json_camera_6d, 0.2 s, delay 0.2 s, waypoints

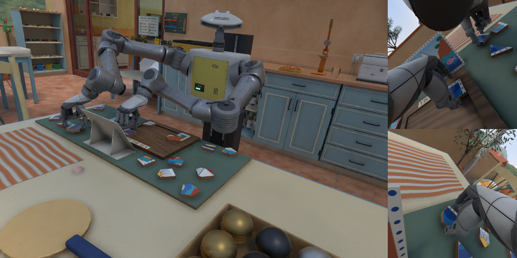R -490 -11 1009, -10 92 37, -99 -9 -6, 32, tips 13 15 134, 16 79 135, 7 47 76, -11 43 68. L -276 0 1012, -13 94 31, 62 -17 77, 39, tips 12 -12 134, 16 -88 135, 7 -47 79, -11 -44 70. Base. Camera 444, 8 -92 -37
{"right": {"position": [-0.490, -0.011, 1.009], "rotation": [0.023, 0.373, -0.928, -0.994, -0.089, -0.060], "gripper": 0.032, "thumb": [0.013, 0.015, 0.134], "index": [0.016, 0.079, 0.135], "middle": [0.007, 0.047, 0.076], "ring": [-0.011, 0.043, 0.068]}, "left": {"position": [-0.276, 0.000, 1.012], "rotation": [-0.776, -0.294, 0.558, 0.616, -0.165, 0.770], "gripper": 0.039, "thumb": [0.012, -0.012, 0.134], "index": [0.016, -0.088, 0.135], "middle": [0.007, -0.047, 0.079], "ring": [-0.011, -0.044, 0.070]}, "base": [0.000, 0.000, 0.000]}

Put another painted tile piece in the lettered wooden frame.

{"right": {"position": [-0.488, -0.028, 1.003], "rotation": [0.023, 0.374, -0.927, -0.995, -0.082, -0.057], "gripper": 0.017, "thumb": [0.013, 0.021, 0.133], "index": [0.017, 0.074, 0.134], "middle": [0.007, 0.047, 0.073], "ring": [-0.011, 0.043, 0.065]}, "left": {"position": [-0.267, -0.009, 1.005], "rotation": [-0.776, -0.293, 0.558, 0.616, -0.164, 0.771], "gripper": 0.037, "thumb": [0.012, -0.013, 0.134], "index": [0.016, -0.087, 0.135], "middle": [0.007, -0.047, 0.078], "ring": [-0.011, -0.043, 0.072]}, "base": [0.000, 0.000, 0.001]}
